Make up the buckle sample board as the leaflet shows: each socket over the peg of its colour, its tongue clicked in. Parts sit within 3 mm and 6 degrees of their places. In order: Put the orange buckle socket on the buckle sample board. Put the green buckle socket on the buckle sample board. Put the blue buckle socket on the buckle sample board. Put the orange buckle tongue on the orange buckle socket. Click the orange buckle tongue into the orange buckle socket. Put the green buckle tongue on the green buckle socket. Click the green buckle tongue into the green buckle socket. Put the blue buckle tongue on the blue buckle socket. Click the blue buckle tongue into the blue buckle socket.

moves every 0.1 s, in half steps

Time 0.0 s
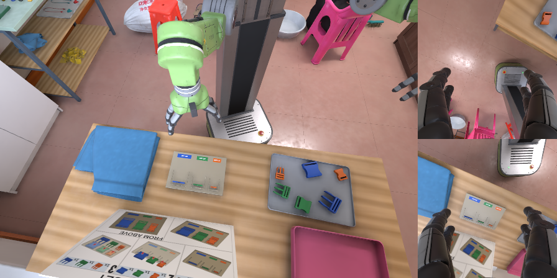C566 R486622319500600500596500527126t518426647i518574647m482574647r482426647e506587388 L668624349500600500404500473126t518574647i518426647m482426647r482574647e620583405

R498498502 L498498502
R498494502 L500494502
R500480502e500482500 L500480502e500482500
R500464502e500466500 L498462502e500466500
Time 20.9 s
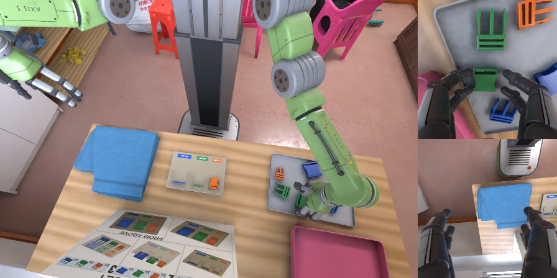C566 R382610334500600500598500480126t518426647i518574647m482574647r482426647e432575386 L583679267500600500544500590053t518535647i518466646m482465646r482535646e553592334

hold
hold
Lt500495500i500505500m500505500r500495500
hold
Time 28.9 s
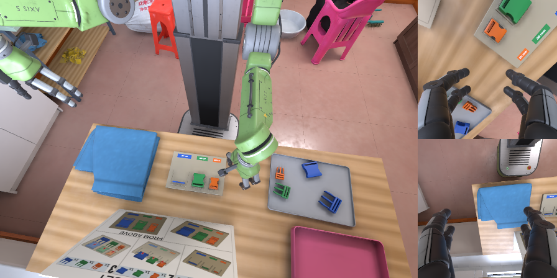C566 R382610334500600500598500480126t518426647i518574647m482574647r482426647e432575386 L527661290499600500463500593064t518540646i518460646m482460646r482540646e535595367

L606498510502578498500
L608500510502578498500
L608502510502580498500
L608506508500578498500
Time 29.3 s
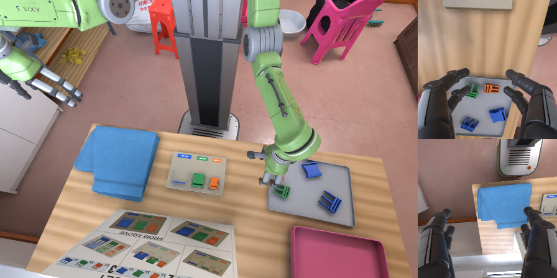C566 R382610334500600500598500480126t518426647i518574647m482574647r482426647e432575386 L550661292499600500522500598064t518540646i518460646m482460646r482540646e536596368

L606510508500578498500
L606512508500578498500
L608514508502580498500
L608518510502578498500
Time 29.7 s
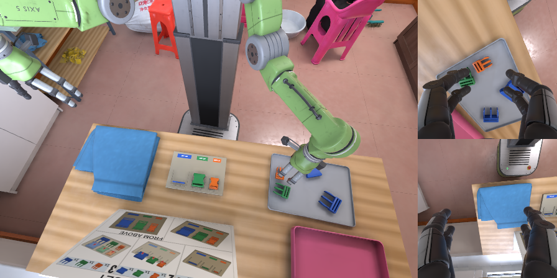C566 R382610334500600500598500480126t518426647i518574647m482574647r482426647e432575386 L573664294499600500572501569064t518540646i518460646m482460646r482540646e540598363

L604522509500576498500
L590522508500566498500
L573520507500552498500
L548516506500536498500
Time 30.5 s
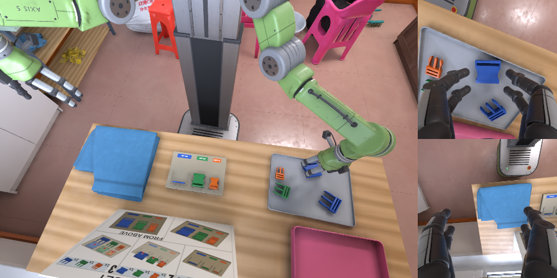C566 R383610334500600500598500480126t518426647i518574647m482574647r482426647e432575386 L596670296499600500599500517064t518540646i518460646m482460646r482540646e549599356

hold
hold
L502512502
L502524502
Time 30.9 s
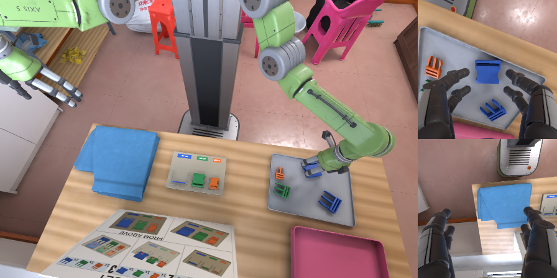C566 R382610334500600500598500480126t518426647i518574647m482574647r482426647e432575386 L596671296500600500599500517064t518540646i518460646m482460646r482540646e549599356

L500530502
L500528502
L500522502
L498514502
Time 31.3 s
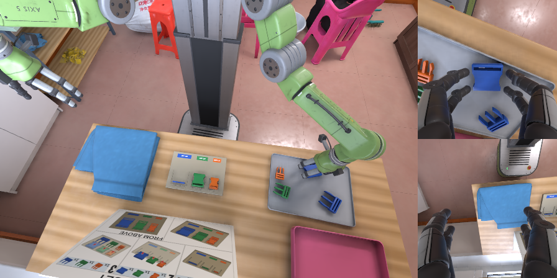C566 R383610334500600500598500480126t518426647i518574647m482574647r482426647e432575386 L597678296500600501599500517064t518540646i518460646m482460646r482540646e550600355

L498506502
L498502502
L500500502
L500500502
hold
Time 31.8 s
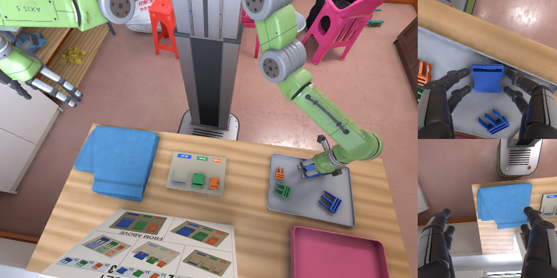C566 R382610334500600500598500480126t518426647i518574647m482574647r482426647e432575386 L597679296500600500599500517064t518540646i518460646m482460646r482540646e550600355

Lt500497500i500503500m500503500r500497500
Lt500495500i500505500m500505500r500495500
hold
Lt500499500i500501500m500501500r500499500
Lt500496500i500506500m500506500r500494500
Lt500492499i500511499m500511499r500489499
Lt500490499i500514498m500514498r500486498
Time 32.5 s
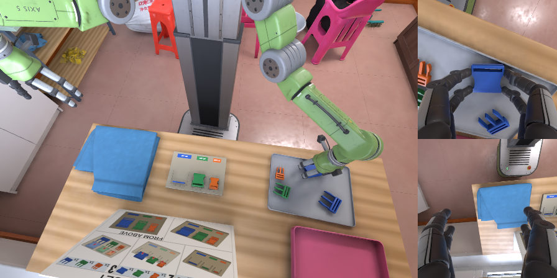C566 R382610334500600500598500480126t518426647i518574647m482574647r482426647e432575386 L597679296500600500599500517053t518534646i518466646m482466646r482535647e550600355

hold
hold
Lt500492498
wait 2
L500492502
L498482502
L492468502500494500500
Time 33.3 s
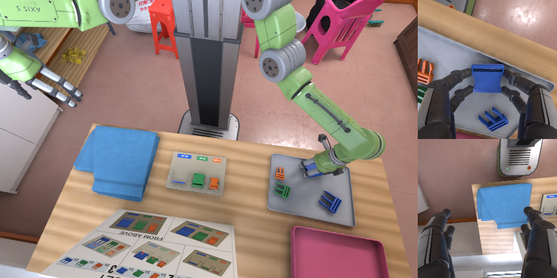C566 R383610334500600500598500480126t518426647i518574647m482574647r482426647e432575386 L596676296500600500598500517052t518534646i518466646m482466646r482534647e550600355

L482458502500488500500
L462458502500476500500
L437466501500462500500e470504525
L408472501500444500500e462506533
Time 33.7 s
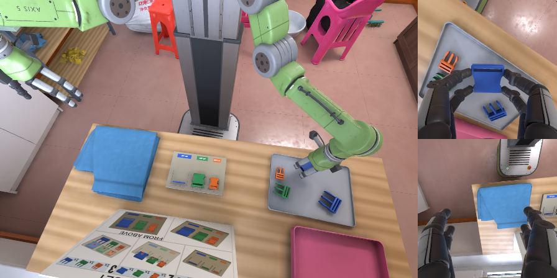C566 R383610334500600500598500480126t518426647i518574647m482574647r482426647e432575386 L586668296501600500592499539052t518534646i518466646m482466646r482534647e545600359

L385476500500428500500
L377482499500422502500
L375486500498420502500
L377490499498420502500
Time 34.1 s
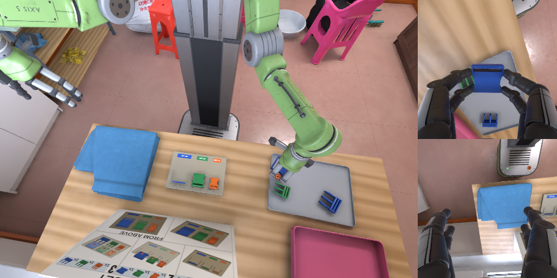C566 R382610334500600500598500480126t518426647i518574647m482574647r482426647e432575386 L559664295501600500555499584052t518534646i518466646m482466646r482534647e537599368

L378492501498422502500
L376494502498422502500
L377498499498420502500
L377502499499420504500
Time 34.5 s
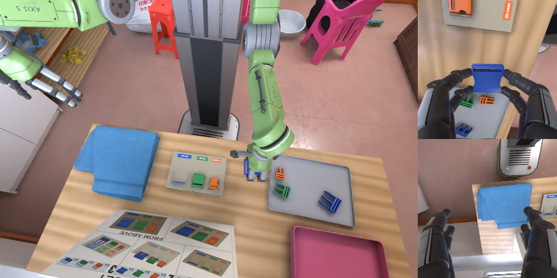C566 R382610334500600500598500480126t518426647i518574647m482574647r482426647e432575386 L533663295501600500499500600052t518534646i518466646m482466646r482534647e535597372

L375504500499420504500
L373508500498420502500
L375510500498422502500
L375512500499422504500e478498464
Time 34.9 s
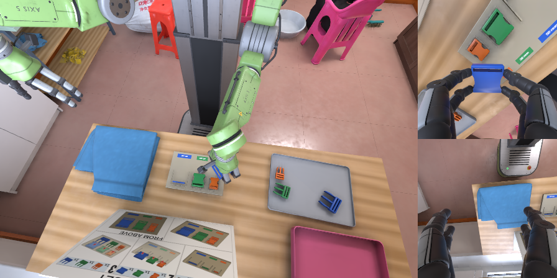C566 R382610334500600500598500480126t518426647i518574647m482574647r482426647e432575386 L506665294501600500443501582052t518534646i518466646m482466646r482534647e533595367

L375516500499420504500e469498458
L375520500498420502500e459494453
L377520499498422502500e451490453
L394520500499434504500e452490459
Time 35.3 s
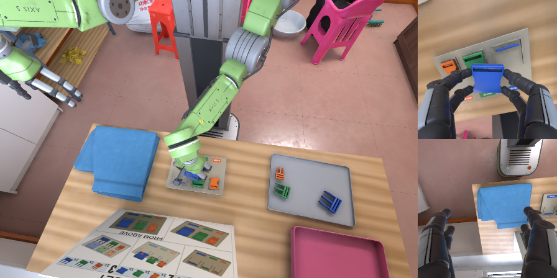C566 R382610334500600500598500480126t518426647i518574647m482574647r482426647e432575386 L480670294501600500407501538052t518534646i518466646m482466646r482534647e524593357

Re500498500 L416520501499446504500e458494466
L445516501498464502500
L467512501498478502500
L486506501
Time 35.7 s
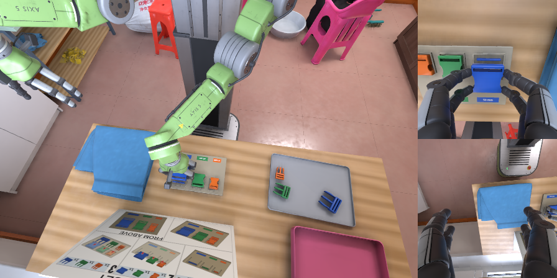C566 R382610334500600500598500480126t518426647i518574647m482574647r482426647e432574386 L469673294501600500401501514052t518534646i518466646m482466646r482534647e517592352

hold
L502498502500500502500
hold
hold
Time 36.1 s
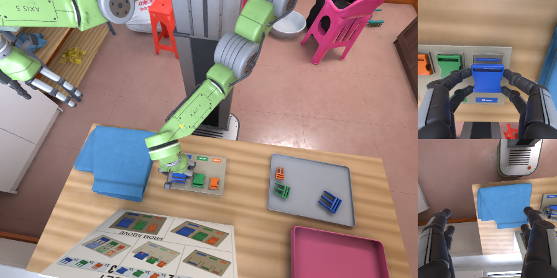C566 R382610334500600500598500480126t518426647i518574647m482574647r482426647e432574386 L469673294500600500401500514052t518534646i518466646m482466646r482534647e517592352

L499502494
L499504488500502500500
L501504487
L500504490
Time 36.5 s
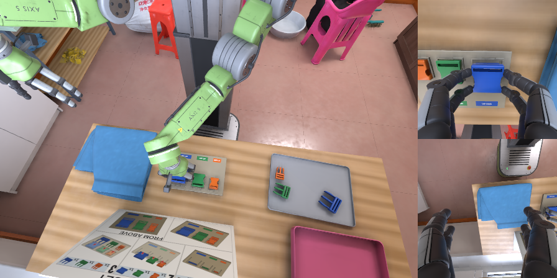C566 R382610334500600500598500480126t518426647i518574647m482574647r482426647e432574386 L468674291500600500401500515052t518534646i518466646m482466646r482534647e516592350

L501504496
L502502500
L502504502
L502506502
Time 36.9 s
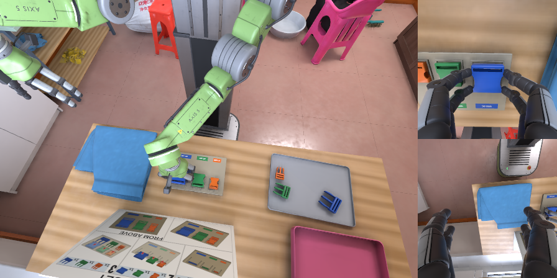C566 R382610334500600500598500480126t518426647i518574647m482574647r482426647e432574386 L468675291500600500401500515052t518534646i518466646m482466646r482534647e515592349

L502506502
L502506502
hold
L500500502
hold
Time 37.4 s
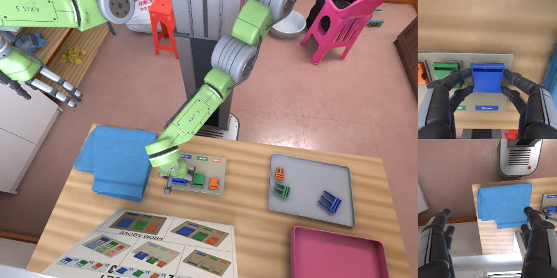C566 R382610334500600500598500480126t518426647i518574647m482574647r482426647e432574386 L468676291500600500401500515052t518534646i518466646m482466646r482534647e515592349

hold
Lt500494499i500510498m500510498r500490498
Lt500498500i500503500m500503500r500497500
Lt500501500i500499500m500499500r500501500
Lt500501500i500499500m500499500r500501500
Lt500502500i500498500m500498500r500502500
Lt500502500i500498500m500498500r500502500
Lt500504500i500497500m500497500r500503500
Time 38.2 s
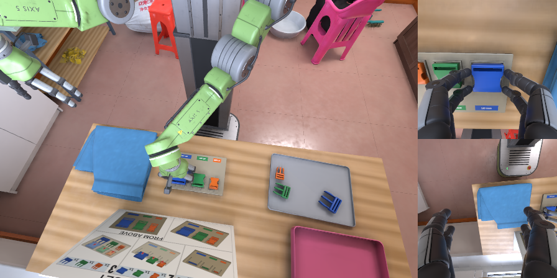C566 R382610334500600500598500480126t518426647i518574647m482574647r482426647e432574386 L468676291500600500401500515058t518537646i518463646m482463647r482537647e515592349

Lt500503500i500497500m500497500r500503500
hold
hold
L502498502m500499500
L502492502
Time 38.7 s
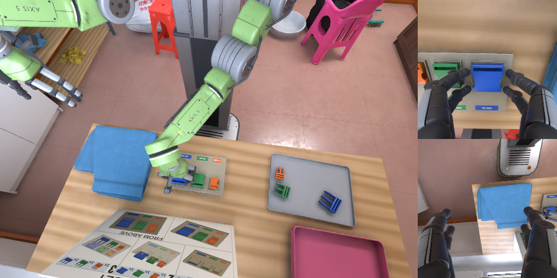C566 R382610334500600500598500480126t518426647i518574647m482574647r482426647e432574386 L468676291500600500401500515063t518540646i518461646m482461647r482539647e515592349

L502484502
L509468502
L519456502t500497500i500503500m500503500r500497500
L539456502500502500500t500492500i500508500m500508500r500492500
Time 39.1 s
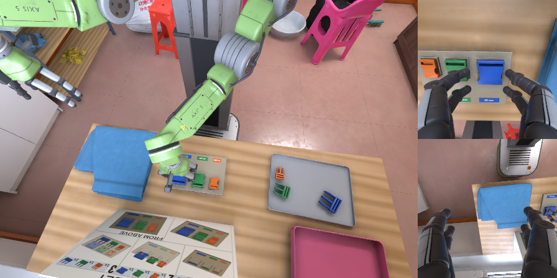C566 R382610334500600500598500480126t518426647i518574647m482574647r482426647e432574386 L471669291499600500401499515061t518538646i518462646m482462647r482538647e517591351

L562464503t500499500i500502500m500502500r500498500
L591470503t500495499i500507499m500507499r500493499
L611476503500502498500t500498500i500502500m500502500r500498500
L621482503502504498500t500495500i500505500m500505500r500495500
